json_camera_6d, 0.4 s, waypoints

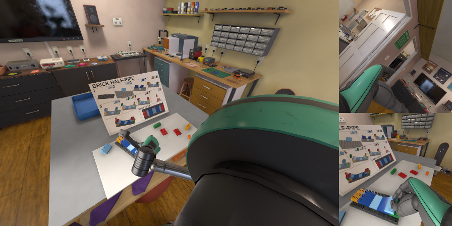R -128 158 566, -52 41 75, 57 -49 66, 0, tips 16 39 122, 17 55 123, 6 43 69, -10 40 60, -21 40 54. L -488 254 -148, -31 -58 75, 92 2 40, 96, tips 15 12 123, 21 -106 124, 4 -106 125, -13 -107 122, -28 -104 102. Base. Head -51 36. Camera 553, 4 -79 -62
{"right": {"position": [-0.128, 0.158, 0.566], "rotation": [-0.635, -0.773, -0.022, 0.570, -0.487, 0.662], "gripper": 0.000, "thumb": [0.016, 0.039, 0.122], "index": [0.017, 0.055, 0.123], "middle": [0.006, 0.043, 0.069], "ring": [-0.010, 0.040, 0.060], "little": [-0.021, 0.040, 0.054]}, "left": {"position": [-0.488, 0.254, -0.148], "rotation": [0.244, -0.813, -0.528, 0.918, 0.018, 0.397], "gripper": 0.096, "thumb": [0.015, 0.012, 0.123], "index": [0.021, -0.106, 0.124], "middle": [0.004, -0.106, 0.125], "ring": [-0.013, -0.107, 0.122], "little": [-0.028, -0.104, 0.102]}, "base": [0.000, 0.000, 0.000], "head": [-0.891, 0.635]}

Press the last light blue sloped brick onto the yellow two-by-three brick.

{"right": {"position": [-0.154, 0.140, 0.558], "rotation": [-0.694, -0.720, -0.009, 0.521, -0.510, 0.684], "gripper": 0.036, "thumb": [0.015, 0.010, 0.124], "index": [0.015, 0.084, 0.125], "middle": [0.006, 0.045, 0.073], "ring": [-0.010, 0.041, 0.065], "little": [-0.021, 0.039, 0.058]}, "left": {"position": [-0.488, 0.254, -0.148], "rotation": [0.244, -0.813, -0.528, 0.918, 0.017, 0.397], "gripper": 0.096, "thumb": [0.015, 0.012, 0.123], "index": [0.021, -0.106, 0.124], "middle": [0.004, -0.106, 0.125], "ring": [-0.013, -0.107, 0.122], "little": [-0.028, -0.104, 0.102]}, "base": [0.000, 0.000, 0.000], "head": [-0.890, 0.635]}
